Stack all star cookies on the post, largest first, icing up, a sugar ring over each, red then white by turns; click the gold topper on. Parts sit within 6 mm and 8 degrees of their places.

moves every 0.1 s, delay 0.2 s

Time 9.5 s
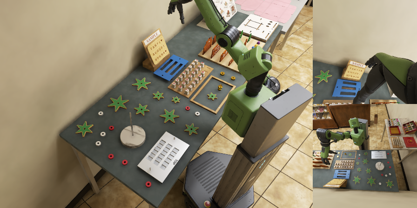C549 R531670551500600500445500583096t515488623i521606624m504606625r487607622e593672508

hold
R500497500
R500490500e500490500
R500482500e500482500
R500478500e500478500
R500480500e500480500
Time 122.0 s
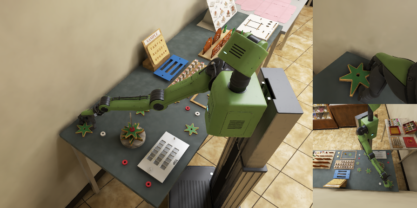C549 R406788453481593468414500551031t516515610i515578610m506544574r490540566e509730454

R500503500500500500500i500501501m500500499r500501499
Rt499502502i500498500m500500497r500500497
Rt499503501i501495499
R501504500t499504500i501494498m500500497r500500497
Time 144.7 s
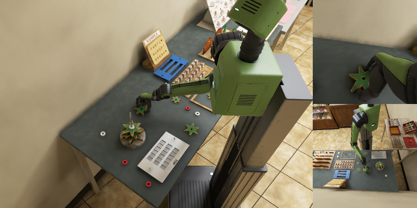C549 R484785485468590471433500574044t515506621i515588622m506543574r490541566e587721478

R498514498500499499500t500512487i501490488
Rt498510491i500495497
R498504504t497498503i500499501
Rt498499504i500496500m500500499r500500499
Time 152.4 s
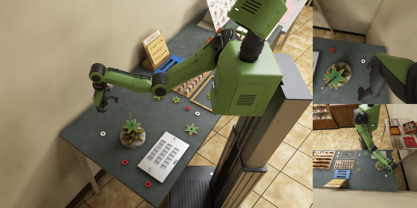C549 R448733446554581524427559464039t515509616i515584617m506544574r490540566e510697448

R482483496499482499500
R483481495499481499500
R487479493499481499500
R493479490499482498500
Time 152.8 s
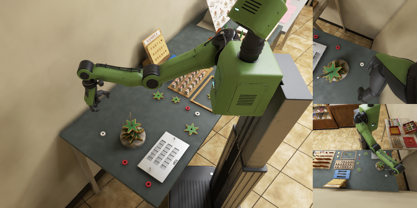C549 R440726446548579537442561446039t515509616i515584617m506544574r490540566e501683446

R500480488499483495500
R507482487499484492500
R512485486499485490500
R514487486499487489500
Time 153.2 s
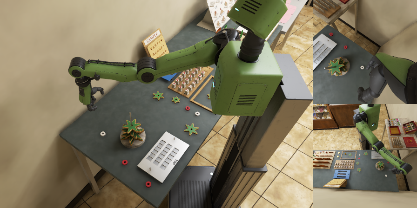C549 R438717442541578548462562431039t515509616i515584617m506544574r490540566e496671443

R513489488499490490500
R512491489499492491500
R510494492499494493500
R507496495499496496500
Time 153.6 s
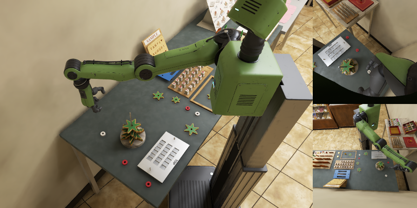C549 R443712437543572554485565425039t515509616i515584617m506544574r490540566e494664439

R503498498500498498500
hold
hold
hold
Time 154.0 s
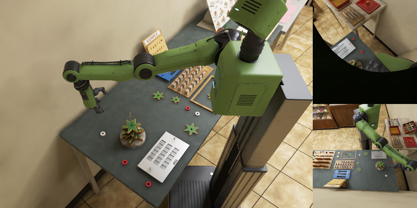C549 R445710435544570556493565425039t515509616i515584617m506544574r490540566e493661438

B496500500
B486500500
B471500502
B457499509
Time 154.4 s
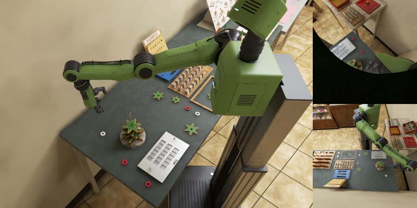C549 R446711436545570556492565425039t515509616i515584617m506544574r490540566e494661438

B447499512
B443498510
B443498509
B449498507
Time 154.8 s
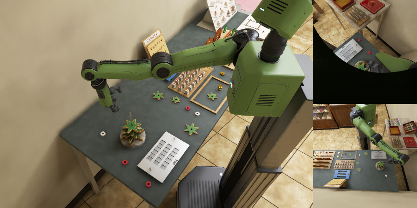C549 R467710437545570555491565425039t515509616i515584617m506544574r490540566e511661439

B459498505
B473498504
B488498504
B500498507
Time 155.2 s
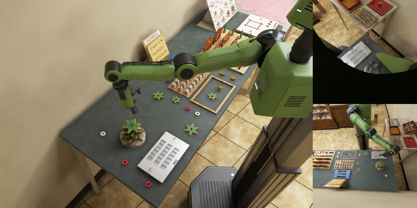C549 R487710435544570556492565425039t515509616i515584617m506544574r490540566e533661437

B508498515
B512498527
R500500499 B516498540
B520499553
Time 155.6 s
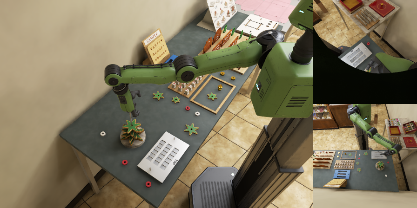C549 R484711427542570558496565424039t515509616i515584617m506544574r490540566e532661432

R500500497 B524499564
R498501497 B526500572
B528500578
B529500582
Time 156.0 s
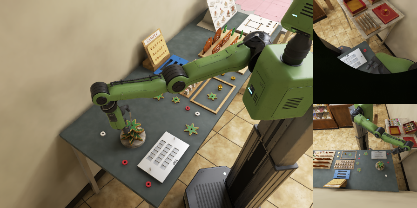C549 R475710405533570563507565424039t515509616i515584617m506544574r490540566e522661419

R501499499 B529501583
B528501583
B527501578
B524501571
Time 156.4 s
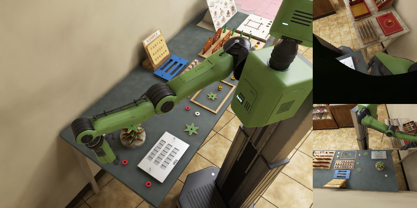C549 R466710368518570569523565428039t515509616i515584617m506544574r490540566e510660393

B521501563
B517500550
R502499502 B513500536
B508500523
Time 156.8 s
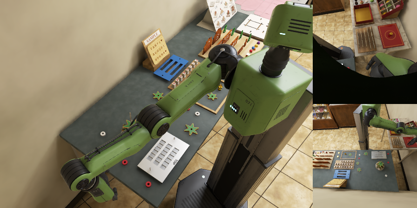C549 R466711336505570571537565434039t515509616i515584617m506544574r490540566e504660368

R500500503
hold
hold
hold
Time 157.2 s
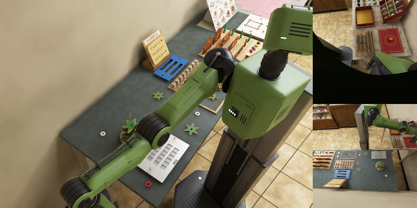C549 R467711327501570572540565436039t515509616i515584617m506544574r490540566e503660359

R500500500
hold
hold
hold
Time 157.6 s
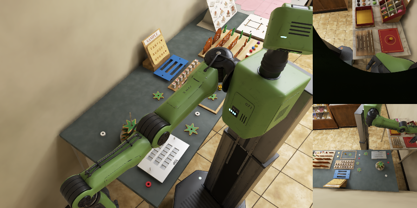C549 R467710328501570571540565436039t515509616i515584617m506544574r490540566e503661359

R496506507500499499500t500500499i500499498
R491513514499496499500t501505493i501496493
R485521521498492497500i501496493
R483525526497488496500t501504493i501496493
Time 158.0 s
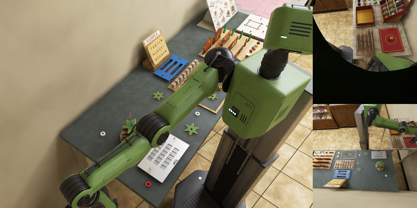C549 R466712330501570571541565436039t515510615i515583616m506544574r490540566e503661360

R485526527497485495500t500503496i500496497
R488526525497483494500t499500500i500499499
R493526522497482494500t500503500i501497499m500500499r500500499
R499526519497483493500t500502499i500499500m500499500r500500501
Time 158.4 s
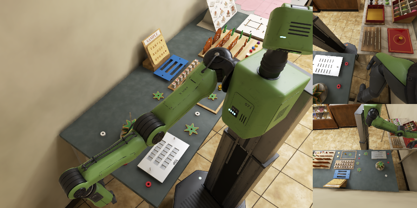C549 R459723341492573568557559443030t516516607i516577608m506544574r490540566e500668366

R505526516498484491500t500502499i500497499r499500500
R509525514499484490500t500504499i500496499m500500498r500500498
R514525511499484489500t501500499i500501500m500501500r500500501
R517523509499485489500i500502500r500500501
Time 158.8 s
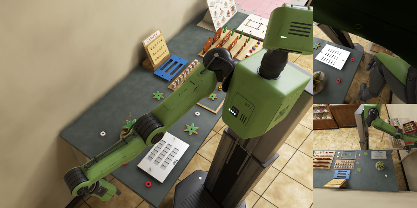C549 R459734349484577562576549458026t516518607i516575607m506543574r490540566e500675370

R520524507499486489500
R521525507498486488500t500499500m500500501
R524527506497485488500
R526529505496486488500
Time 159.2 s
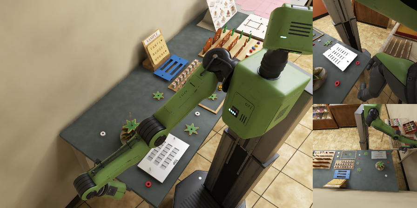C549 R466745352485581557591534476027t517518606i516576607m506544574r490540566e502680371

R530532505496487488500
R533532506497487488500
R536532506498489487500
R535530507498491488500
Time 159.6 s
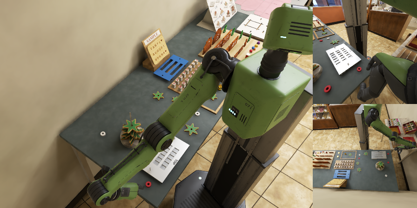C549 R478759355488586550599516495028t516518606i516576607m506544574r490540566e508689372

R533526507499493490500
R528520506500495493500
R520514505500497495500
R513509504500498497500
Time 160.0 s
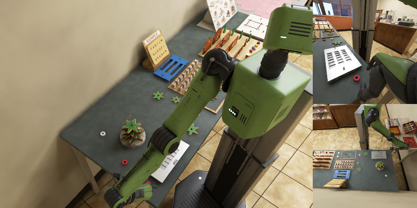C549 R493771357497588547600500507028t516518606i516576607m506544574r490540566e515696373

R506504501
hold
R500500500500500500500
hold
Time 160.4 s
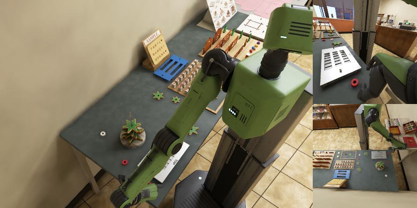C549 R498774359499588547599496510028t516518606i516576607m506544574r490540566e517699373

Ri500500501
Rt500498504i499503506
Rt501492512i498512514
Rt499482517i498522516
Rt498475512i500524509
Rt497480505i501515502
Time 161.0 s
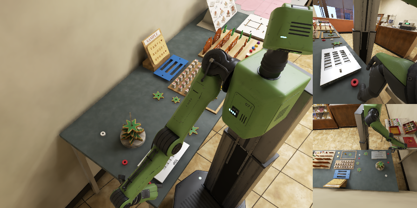C549 R498774359499588547599496510033t517515611i515581615m506544574r490540566e518699373

Rt501489500
Rt500496500i500502500
Rt500498499i500501500
hold
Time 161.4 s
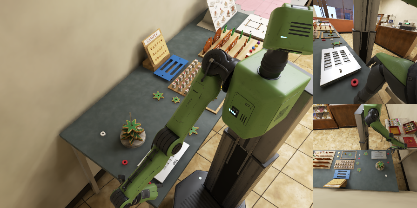C549 R498774359499588547599496510069t515490624i515605624m506544574r490540566e518699373

hold
R500501503t500503501i500498501
R500502506t500516502i500490502
R500503507501500499500t500518502i500489502
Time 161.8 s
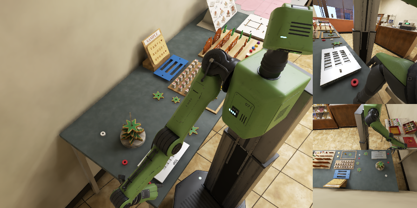C549 R498774359499588547599496510071t515488623i515606624m506544574r490540566e518700374

R499503507i500487501
R499502505t500510500i500489500
R500503504501500500500t500511500i500490500
R500503504t500506500i500490500
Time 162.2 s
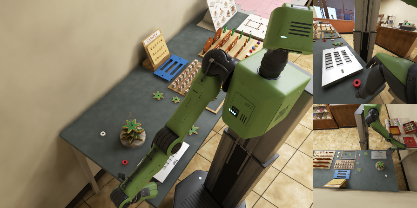C549 R498775361500588548599495510049t515505625i515594626m506544574r490540566e517700374

R499504506t500503500i500491500
R500505507t500502500i500496500
R500505506499500500500i500496500
R500506505499500501500i500498500
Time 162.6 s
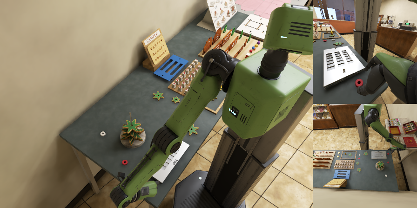C549 R497777363500588548599494509034t515513625i515581626m506544574r490540566e517700375

R500506503499500502500i500496499
R500505502498500502500t501507499i501492499m500500498r500500498
R501505501t500501500i500501500m500499500r501500500
R501505501498500501500
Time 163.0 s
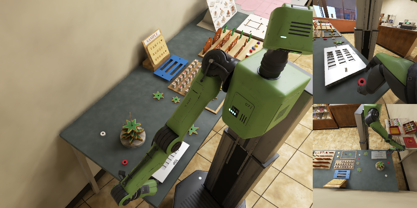C549 R497779365500588547599496509030t515515625i515577625m506544574r490540566e518703378

R500506501498500502500m500500501r500500501
R500507501498500501500t500499500i500501500
R500507501498500501500
R500507500499500501500
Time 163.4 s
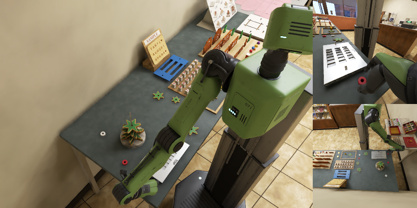C549 R497782366497590544600499509029t515516625i515578625m506543574r490540566e520706380

R500507500499500501500
hold
hold
hold
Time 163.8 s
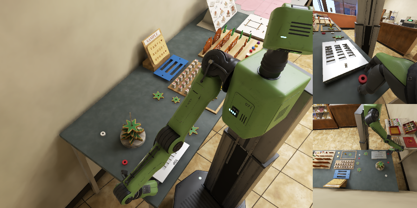C549 R497784366496590543600500510029t516517625i515577625m506544574r490540566e520705379

Rt499508500i500492500
Rt499512500i500488500
Rt499512500i500488500
Rt498512500i500487500
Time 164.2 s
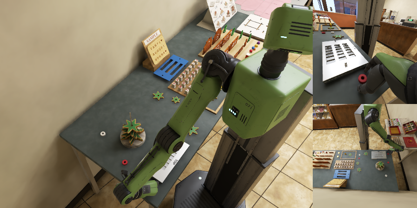C549 R497784366496590543600500510025t516519625i515574626m506544574r490540566e520705379

Rt498509500
R501502501t499504498i500495498m500500499r500500499
Rm500500497r500500497
hold
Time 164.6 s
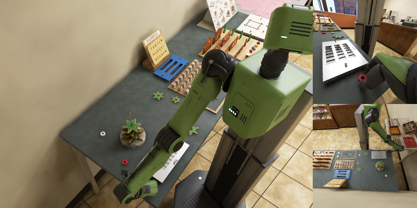C549 R497784366496590543600500510012t516528626i515566627m506544574r490540566e520705379

Ri500497499m500500497r500500497
Rm500500497r500501498
hold
R499498500
R497493501502500499500
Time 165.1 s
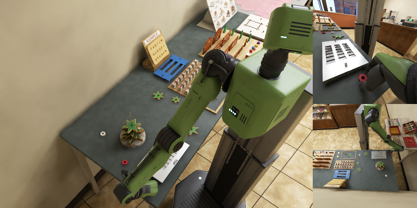C549 R497784366496590542600500510013t516527624i515565625m507544570r490541562e520705380

R492486502503501499500m500500499r500500499
R487478501504502499500
R483474498505504501500
R478471491505505504500
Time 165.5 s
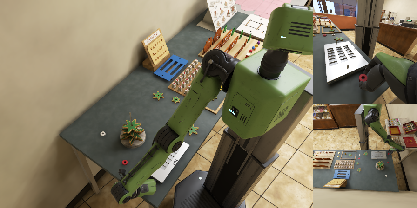C549 R495780367497589545600499509013t515527624i515565625m507544569r490541561e519705379

R480471483503504504500
R487471477501500502500
R496482485499497498500
R501500504498495495500
